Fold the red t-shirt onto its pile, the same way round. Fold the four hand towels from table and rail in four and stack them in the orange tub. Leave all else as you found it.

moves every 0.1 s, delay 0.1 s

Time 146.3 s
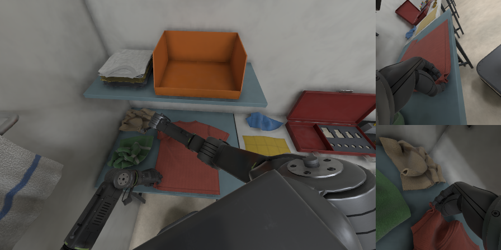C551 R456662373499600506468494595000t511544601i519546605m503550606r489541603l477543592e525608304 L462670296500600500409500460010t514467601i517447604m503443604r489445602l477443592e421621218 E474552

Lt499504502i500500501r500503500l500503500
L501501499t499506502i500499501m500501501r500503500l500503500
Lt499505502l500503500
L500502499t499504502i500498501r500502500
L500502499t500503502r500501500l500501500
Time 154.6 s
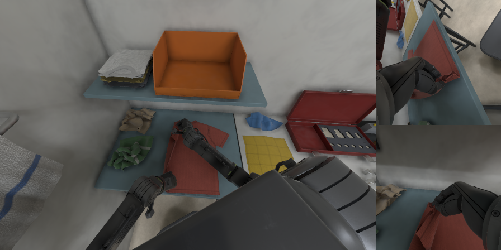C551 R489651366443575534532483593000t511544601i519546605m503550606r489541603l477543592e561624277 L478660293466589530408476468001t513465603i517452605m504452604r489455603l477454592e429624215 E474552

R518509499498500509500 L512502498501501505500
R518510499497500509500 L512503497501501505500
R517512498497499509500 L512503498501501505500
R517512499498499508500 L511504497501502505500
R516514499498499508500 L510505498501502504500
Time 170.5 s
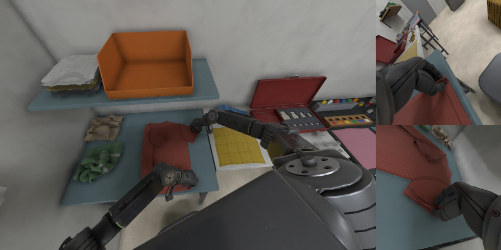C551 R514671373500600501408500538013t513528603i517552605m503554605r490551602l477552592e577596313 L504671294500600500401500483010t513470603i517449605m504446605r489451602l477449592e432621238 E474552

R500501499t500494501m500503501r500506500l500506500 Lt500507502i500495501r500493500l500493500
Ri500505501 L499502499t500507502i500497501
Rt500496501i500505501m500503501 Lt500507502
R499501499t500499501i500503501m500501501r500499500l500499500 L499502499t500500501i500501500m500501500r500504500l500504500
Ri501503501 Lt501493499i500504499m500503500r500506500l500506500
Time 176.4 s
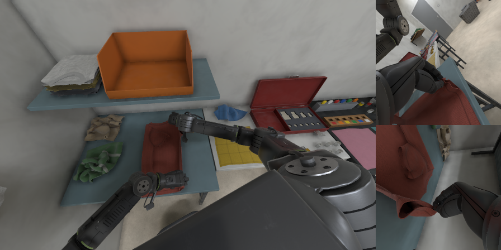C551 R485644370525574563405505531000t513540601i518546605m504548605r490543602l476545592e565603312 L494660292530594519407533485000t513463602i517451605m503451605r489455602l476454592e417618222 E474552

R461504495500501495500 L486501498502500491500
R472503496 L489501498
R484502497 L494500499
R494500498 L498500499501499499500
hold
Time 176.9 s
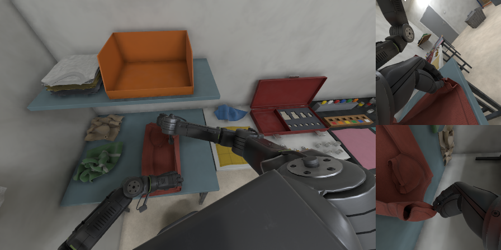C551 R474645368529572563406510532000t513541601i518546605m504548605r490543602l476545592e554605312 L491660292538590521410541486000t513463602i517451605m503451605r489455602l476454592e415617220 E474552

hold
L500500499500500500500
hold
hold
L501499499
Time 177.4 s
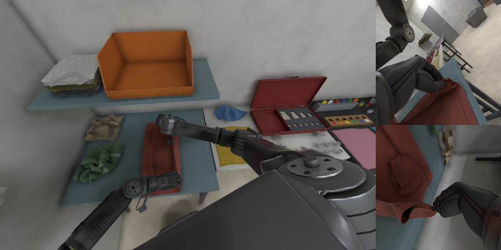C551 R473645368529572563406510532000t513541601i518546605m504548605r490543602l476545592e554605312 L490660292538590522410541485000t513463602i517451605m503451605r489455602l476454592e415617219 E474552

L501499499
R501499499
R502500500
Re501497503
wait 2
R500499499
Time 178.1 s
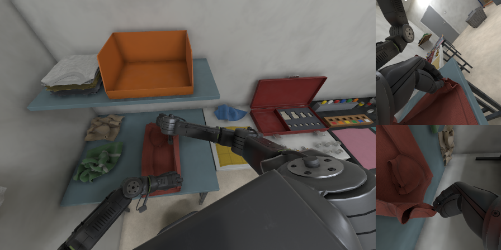C551 R474645368529572563406509532000t513541601i518546605m504548605r490543602l476545592e554604313 L490660292538590522410541485000t513463602i517451605m503451605r489455602l476454592e415617219 E474552

hold
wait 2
R489502498500500499500 L496500499501500497500
R478505496499500497500 L491501498501500494500
R470509495497500496500 L487502498502499493500
R468512496495500495500 L485503498502499492500
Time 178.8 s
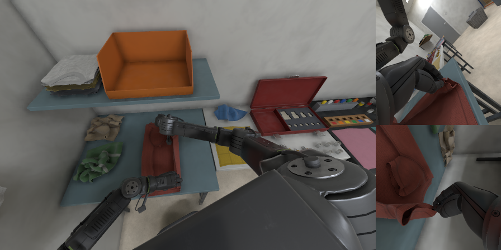C551 R470646368530572562406511532000t513541601i518546605m504548605r490543602l476545592e548604313 L489660292541588522412545486000t513463602i517451605m503451605r489455602l476454592e414617218 E474552

R469517496494501496500 L484505498502499493500
R471521496494501496500 L484507498502499493500
R473527496493501496500 L484508498502499493500
R475530497493501496500 L484509497502499493500
R479527497494500496500i499492497 L486509497502499494500
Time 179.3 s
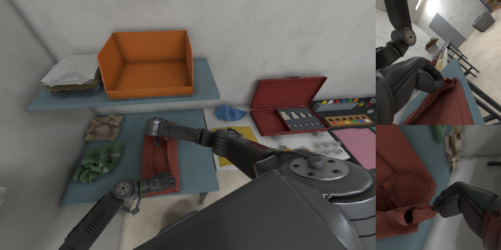C551 R458655367536575556407520532000t513541601i518546605m504548605r490543602l476545592e532604311 L483662291550583525417554486000t513463602i517451605m503451605r489455602l476454592e415618214 E474552

R484523497495500497500 L489508498502499495500
R491514498
hold
L500501499500500500500
hold
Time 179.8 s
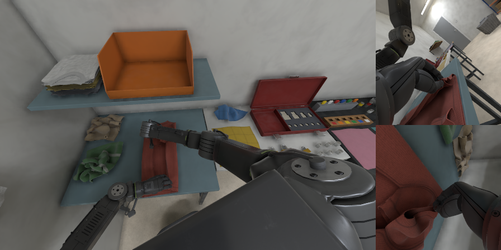C551 R453662366539577551408525531000t513540601i517546605m504548605r490543602l476545592e524603309 L480664291554580527420559486000t513463602i517451605m503451605r489455602l476454592e416618212 E474552

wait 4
L501499500
L502499500
hold
hold
hold
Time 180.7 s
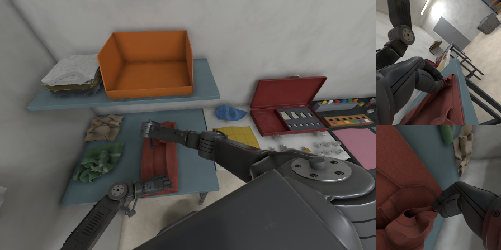C551 R453662366538577551408525531000t513540601i517546605m504548605r490543602l476545592e524603309 L480665291554580527420558486000t513463602i517451605m503451605r489455602l476454592e416618212 E474552

R499500499 L500500500
R497501499499500500500 L498500500
R494502498 L497500499
R492502498498500500500 L495500499
R491503497 L495501498
R490503497498500501500 L494501498
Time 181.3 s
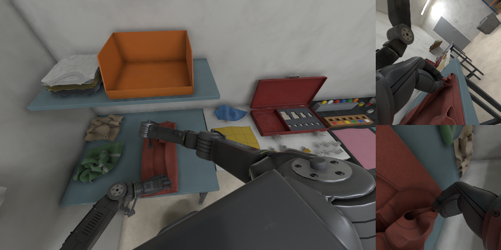C551 R451663366539577550408526531000t513540601i517546605m504548605r490543602l476545592e520602308 L479665291554580527420558486000t513463602i517451605m503451605r489455602l476454592e416618212 E474552

R489503497 L494501498
R490503498499501501500 L494501499
R491502498499501500500 L496500499
R494502498e487492500 L497500499
R496501498499500500500
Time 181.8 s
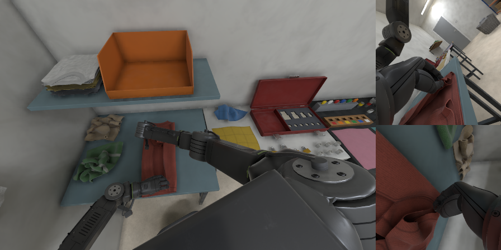C551 R447665365538579549408525531000t513540601i517546605m504548605r490543602l476545592e516600307 L476665291554580527420558486000t513463602i517451605m503451605r489455602l476454592e415618212 E474552

hold
hold
hold
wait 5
Rt501506498i500494497m500497499 L500500500499499501500
R501499499500500501500t501505499i500494498m500498499 L500500500498497502500t502489495
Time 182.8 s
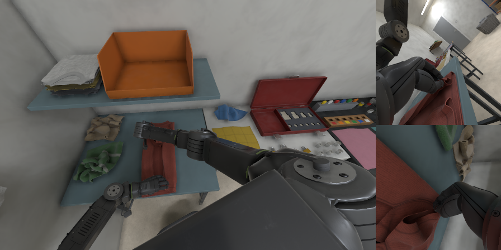C551 R446665365538579548408526531000t513540601i517546605m504548605r490543602l476545592e514599307 L476665291554580527420558486000t513463602i517451605m503451605r489455602l476454592e415618212 E474552

R499500499499499501500t501501500i500497499m500499500r500502500l500502500e498496503 L499500499496494504500t501494497i500506498m500503499r500499500l500498500
R498501499499499502500t500494502i500501500m500501500r500505500l500505500e497494503 L499500499495492505500t500503501i500501500m500499500r500495500l500495500
R496501499499499502500t500485502i500507500m500506500r500510500l501507500e494493503 L497500499494491506500t500511502i500496500m500496500r501492500l501493500
R495500499498499502500t500489502i500503500m500502500r500506500l500505500e493493501 L496500499494490507500m500497500
R493500499498499502500t500488501i500508500m500507500r500508500l500508500e491492499 L495500499493489507500t500513502i500493501m500494501r500492500l500493500
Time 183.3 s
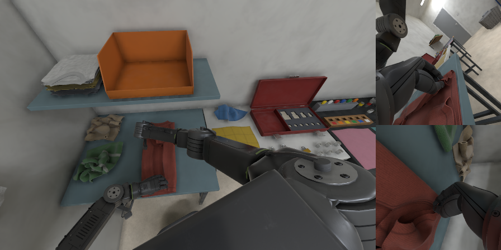C551 R445666365537580547408525530005t513532603i518549605m504551605r490550602l477550592e513597308 L475666291546585526418552475008t513469604i517450605m503448605r489450602l477449592e413616210 E474552

R493499498498499503500t500492501i500507501m500506501r500507500l500507500e491493500 L495499499493489506500t500507501l500494500e487491497
R495499499i500506500l500507500 L496499499495492504500i500497500
Rm500503500 Lm500499500
hold
hold
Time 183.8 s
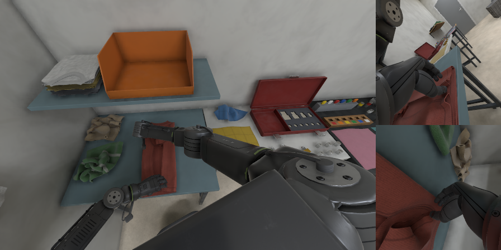C551 R442666365534582546407523528022t513522605i518557605m504557605r490558602l477559592e511595308 L473666291538589525419545463022t513478605i517444605m503444606r489443602l477442592e409614209 E474552

hold
hold
hold
R495499498499500502500t500499500i500501500m500501500l500501500 L497500498497494503500l500499500
R488499497498501505500t500498500r500501500l500502500e485491496 L492500498494488505500i500499501m500499500r500499500
R483499496497501506500e478487494 L489499497492483507500
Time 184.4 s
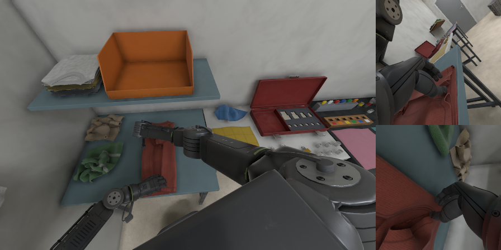C551 R441666364533583546407522528023t513522605i518557605m504558605r490558602l477560592e510595308 L472666290536590524419543459022t513478605i517444605m503444605r489443602l477442592e409614208 E474552

R483498497496502507500i500501500m500501500r500502500e477487493 L488498498491481507500t500501500i500499500m500499500r500499500l500499500
R487497499496504509500r500501500e487491495 L490497499492481506500
R494495500496507511500t500499500i500501500m500501500r500501500l500501500e501497504 L493496500493481505500t500502500i500499500m500499500r500499500l500498500
R501493499495511513500i500501500e517501513 L496494502495481504500
R506491497494513513500e526504516 L497492504496481503500m500499500r500499500
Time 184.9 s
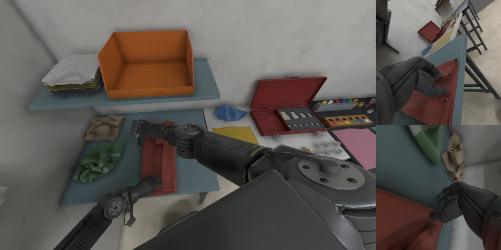C551 R435666364526588540406513533026t513520605i518559605m503559605r490560602l476561592e505591307 L467666290522595521429531436024t513479605i517442606m503442605r489442602l477440592e408612204 E474552

R506492497495510510500e521504512 L498494503497486502500
R504495497497506506500e512502506 L499496501
hold
R501499499500501501500 L499499500
R501499499
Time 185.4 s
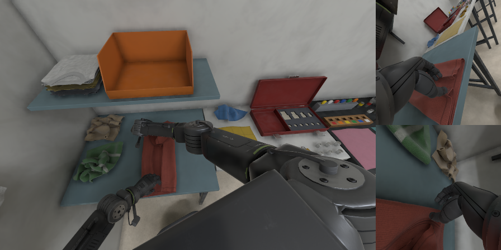C551 R436664363520592533409505542027t512519605i518559605m503559605r490560602l476562592e512593311 L466664291517596520439527425026t513480605i517442606m503442606r489441602l477439592e413615199 E474552

hold
hold
hold
R506493497498505505500t500499500m500501500 L501494502499494501500t500501500i500499500m500499500r500499500l500499500
R511487496496510509500i500501500r500501500l500501500 L500488505498488502500i500498500r500498500
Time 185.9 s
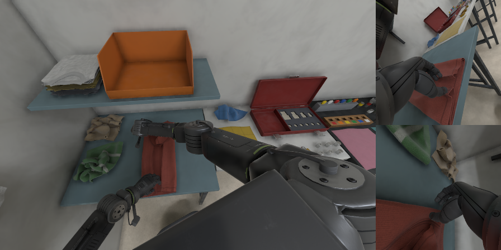C551 R436664363520592533410504542027t512519605i518559605m503559605r490560602l476562592e512593311 L466664291517596520439527425026t513480605i517442606m503442606r489441602l477439592e413615199 E474552

R518481494495514513500 L500482508498483503500t500502500m500498500
R523478494495515514500t500499500 L500480510497482503500l500499500
R523479494495514513500 L500481510498484503500l500499500
R520482495496511510500 L499484508498487502500
R513488496497507506500 L499489505499491501500
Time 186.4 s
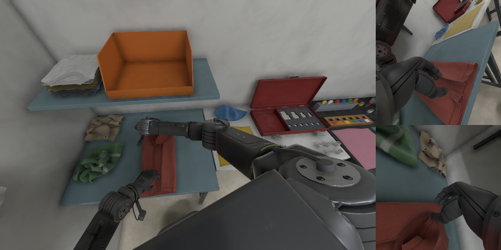C551 R443656360508597523420493559029t512518605i518560605m503560605r490561602l476562592e528597317 L465657295510598520456522413029t512482605i517440606m503440606r489439603l477438592e424621196 E474552

R507493498 L499494503499495501500
hold
hold
hold
hold
R501499499 B502502496
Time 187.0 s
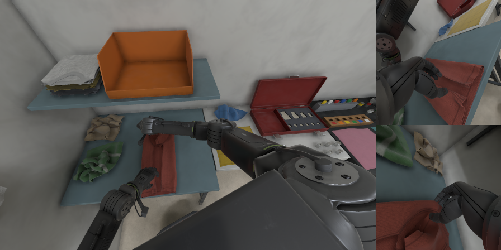C551 R445655360507597521422492562029t512518605i518560605m503560605r490561602l476562592e531597317 L465656295508598519460521411030t512482605i517440606m503440606r489439603l477438592e427622197 E474552

B507506483
B514512466
B521518451
R498501501500500500500 B526522441
B528523437
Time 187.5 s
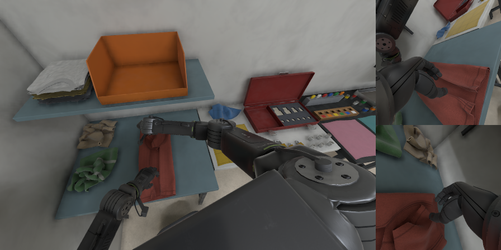C551 R444655360507597522422492562029t512518605i518560605m503560605r490561602l476562592e531597318 L464656296508598519460521411030t512482605i517440606m503440606r489439603l477438592e424622200 E474552

B526522439
B522519447
B517514460
B510508477
hold
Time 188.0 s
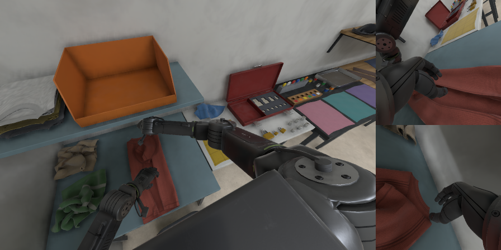C551 R445655360507597521422492562029t512518605i518560605m503560605r490561602l476562592e532597317 L465656295508598519460521411030t512482605i517440606m503440606r489439603l477438592e428622196 E474552

L502499498
hold
hold
hold
E501501
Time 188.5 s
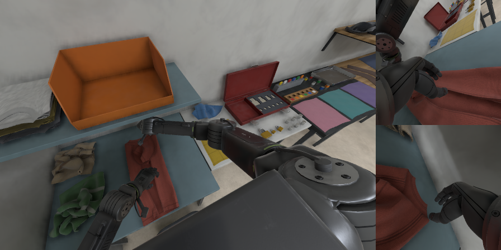C551 R444655360506597522422492562029t512518605i518560605m503560605r490561602l476562592e531597317 L465656295508598519460521411030t512482605i517440606m503440606r489439603l477438592e427622197 E474552

E516502
E545505
E576507
E595509
E592509
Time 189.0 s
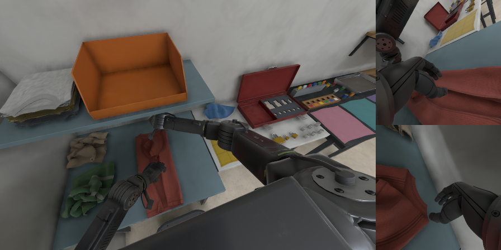C552 R465655368510597520432492573029t512518605i518560605m503560605r490561602l476562592e544597312 L475655301511598518447521418030t512482605i517440606m503440606r489439603l477438592e422621209 E483552

E568507
hold
hold
hold
hold
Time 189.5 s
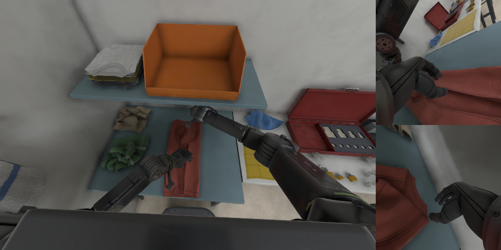C554 R513654373516597516461492591029t512518605i518560605m503560605r490561602l476562592e569596293 L500655306516598513422521441030t512482605i517440606m503440606r489439603l477438592e420621237 E503554

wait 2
L499499500t500499500i500501500m500501500r500501500l500501500
R502499497500501501500i500501500m500501500r500501500 L491499504500497500500t500501500i500499500m500499500r500499500l500499500
R503500496499502502500t500498500i500502500m500502500r500502500l500502500 L480499510499493501500i500498500r500498500l500498500
R505501494498503503500 L466500518499487501500t500502500m500498500
R506501493498504504500i500502500m500502500 L456499526498483501500
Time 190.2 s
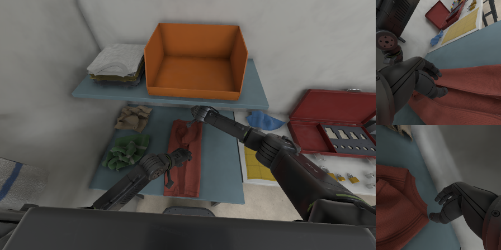C554 R514654372515598515462492592031t512518605i518561605m503561605r490562602l476563592e570597293 L496655308515598513425520438031t512482605i517439606m503439606r489438603l477437592e418620237 E503554

R507501493497505504500r500501500 L452499533498480502500t500502500i500499500m500498500r500499500l500499500
R508502494497506504500t500498500i500501500m500502500r500501500l501502500 L453499537498479502500l500499500
R508502495497506504500m500501500r500501500 L461499540498478502500t500502500i500498500r500498500l500498500
R507503496497506505500i500501500m500501500r500501500 L469499541498478502500
R505503498497505505500r500501500 L480499543497481502500m500499500
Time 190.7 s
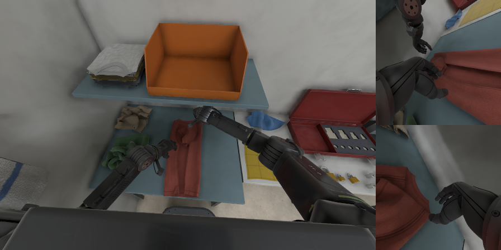C554 R517655370511599510469493595036t512515605i518563605m503564605r490564602l477566592e573598291 L479655322510599513444516419035t512484605i517437606m503437606r489436603l477435592e417620239 E503554

R504503499497504504500 L490499541497484502500
L497499531498490502500
hold
hold
hold
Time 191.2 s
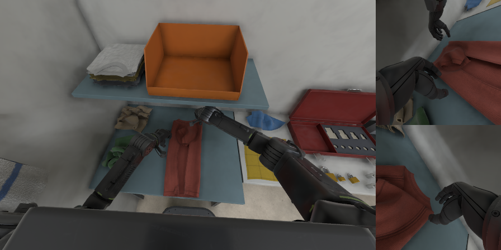C554 R518656369507600507474495596036t512515605i518564605m503564605r490564602l477566592e572598290 L475655334506599511458512410037t512485605i517436606m503436606r489436603l477434592e423622245 E503554

hold
hold
R502500500499501501500 L502500516499499501500
R503501502498501502500 L503501532498498501500
R503503504498502503500 L505503547496498502500
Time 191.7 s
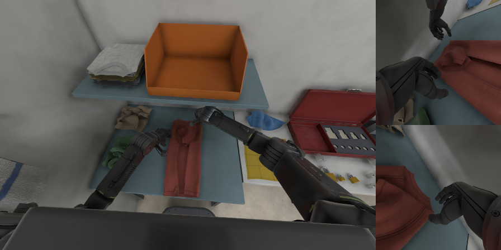C554 R518656370506600506474496596036t512515605i518564605m503564605r490564602l477566592e573598291 L475655337505599511459512410037t512485605i517436606m503436606r489436603l477434592e425622250 E503554

R503504506498502503500 L507504554496498502500
R503504507498502503500 L509504558496499502500
R503503508498501503500 L510505560496499502500
R503504509497501503500 L512505563496499502500
R503504510 L514506563496499502500e530470565
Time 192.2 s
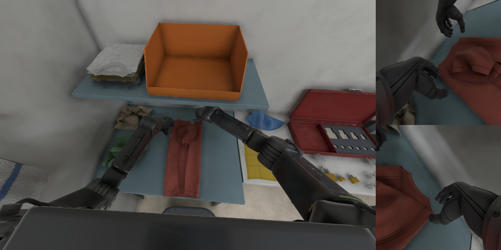C554 R519658372503600503476497597036t512515605i518564605m503564605r490564602l477566592e571598291 L477657357502600505460506408037t512485605i517436606m503436606r489436603l477434592e433619267 E503554

R502504510498501502500 L514505556497499502500e528467559
R501503508 L511503546498499501500
R501501505499501501500 L507501529499499501500
hold
hold
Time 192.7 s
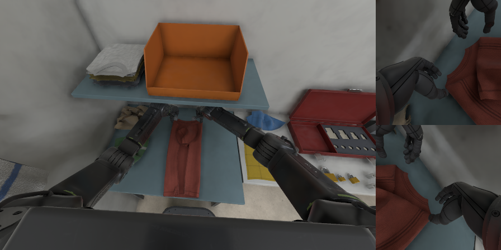C554 R519660375500600500477500597036t512515605i518564605m503564605r490564602l477566592e567596293 L482660378500600500461500408037t512485605i517436606m503436606r489436603l477434592e444608288 E503554

hold
hold
hold
R500502499 L501502499
R500505500 L502506499500499500500
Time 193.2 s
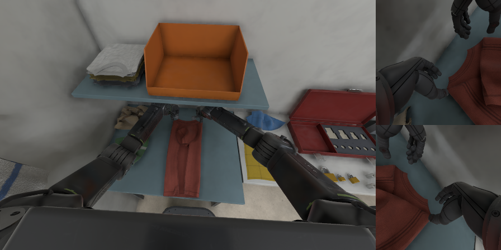C554 R519660376500600500478500597036t512515605i518564605m503564605r490564602l477566592e567596293 L483659379500600500461500408037t512485605i517436606m503436606r489436603l477434592e444607289 E503554

R499510500 L503510500
R499514500500501500500 L503514500
R499517500 L503516500500499500500
R499517500 L502517499
R500515499 L501515499
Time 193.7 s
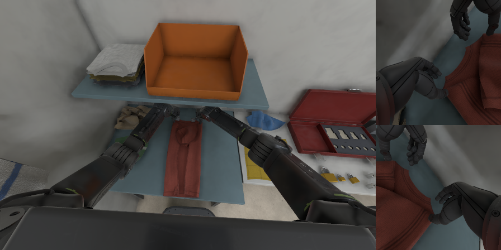C554 R519665376500600500478500598036t512515605i518564605m503564605r490564602l477566592e563597293 L484665379500600500463500407037t512485605i517436606m503436606r489436603l477434592e447607290 E503554

R500511499 L500512499
R500507499
L501503498
hold
L500500498
